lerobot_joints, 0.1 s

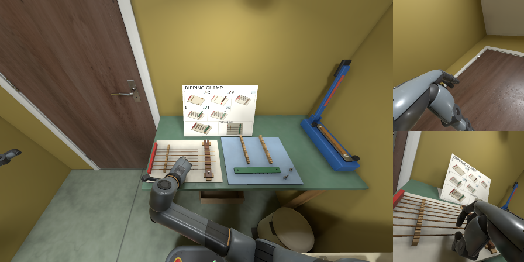R joints 10 0 -65 90 -48 -91 101, 475 74 50, 37 3 -93, 80 -51 31, 2, tips 17 33 108, 25 59 109, 6 44 75, -13 40 66. L joints -63 18 43 139 -104 -12 -121, 340 484 393, 99 -10 10, -8 -97 -24, 96, tips 17 13 122, 29 -106 123, 6 -107 125, -18 -107 121. Torso joints 711. Base. Head 0 46. Camera 156 0 648, 69 0 -73, 0 -100 0
{"right_j1.pos": 10.2, "right_j2.pos": -0.3, "right_j3.pos": -65.0, "right_j4.pos": 89.8, "right_j5.pos": -48.2, "right_j6.pos": -90.8, "right_j7.pos": 101.1, "right_grip.pos": 2, "right_thumb_x.pos": 17.5, "right_thumb_y.pos": 33.2, "right_thumb_z.pos": 107.7, "right_index_x.pos": 25.1, "right_index_y.pos": 59.1, "right_index_z.pos": 108.6, "right_middle_x.pos": 5.6, "right_middle_y.pos": 43.8, "right_middle_z.pos": 74.7, "right_ring_x.pos": -13.1, "right_ring_y.pos": 40.0, "right_ring_z.pos": 66.3, "left_j1.pos": -63.4, "left_j2.pos": 17.8, "left_j3.pos": 42.9, "left_j4.pos": 139.4, "left_j5.pos": -103.7, "left_j6.pos": -12.1, "left_j7.pos": -121.0, "left_grip.pos": 100, "left_thumb_x.pos": 16.9, "left_thumb_y.pos": 12.7, "left_thumb_z.pos": 122.0, "left_index_x.pos": 29.1, "left_index_y.pos": -106.0, "left_index_z.pos": 123.5, "left_middle_x.pos": 5.6, "left_middle_y.pos": -106.9, "left_middle_z.pos": 124.6, "left_ring_x.pos": -18.0, "left_ring_y.pos": -107.0, "left_ring_z.pos": 121.0, "t1.pos": 711.3, "forward.pos": 0.0, "left.pos": 0.0, "turn_left.pos": 0.0, "pan.pos": 0.0, "tilt.pos": 45.7}

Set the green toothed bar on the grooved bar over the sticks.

{"right_j1.pos": 11.3, "right_j2.pos": 2.3, "right_j3.pos": -67.7, "right_j4.pos": 91.0, "right_j5.pos": -52.6, "right_j6.pos": -92.2, "right_j7.pos": 99.0, "right_grip.pos": 2, "right_thumb_x.pos": 17.1, "right_thumb_y.pos": 33.4, "right_thumb_z.pos": 107.7, "right_index_x.pos": 24.5, "right_index_y.pos": 59.3, "right_index_z.pos": 108.6, "right_middle_x.pos": 5.6, "right_middle_y.pos": 43.9, "right_middle_z.pos": 74.5, "right_ring_x.pos": -13.3, "right_ring_y.pos": 40.0, "right_ring_z.pos": 66.1, "left_j1.pos": -63.1, "left_j2.pos": 17.7, "left_j3.pos": 42.9, "left_j4.pos": 139.5, "left_j5.pos": -103.6, "left_j6.pos": -11.9, "left_j7.pos": -121.3, "left_grip.pos": 100, "left_thumb_x.pos": 16.8, "left_thumb_y.pos": 12.6, "left_thumb_z.pos": 122.0, "left_index_x.pos": 29.1, "left_index_y.pos": -105.9, "left_index_z.pos": 123.5, "left_middle_x.pos": 5.6, "left_middle_y.pos": -106.9, "left_middle_z.pos": 124.6, "left_ring_x.pos": -18.0, "left_ring_y.pos": -107.0, "left_ring_z.pos": 121.0, "t1.pos": 711.2, "forward.pos": 0.0, "left.pos": -0.1, "turn_left.pos": 0.0, "pan.pos": 0.1, "tilt.pos": 45.7}
